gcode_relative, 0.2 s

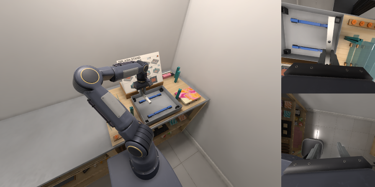R 367 -330 261, 25 7 -97, 26 -97 0, 60. L 224 508 203, 2 -10 -99, -100 -9 -1, 15. Base. Head 65 47. Camera 4 73 731, 29 62 -73, 91 -42 0

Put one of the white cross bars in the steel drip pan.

T1 G91 G1 X0.6 Y-0.4 Z-0.3
T2 G91 G1 X33.4 Y-12.1 Z-26.3 A3.5 B0.8 C-2.6 S0.0
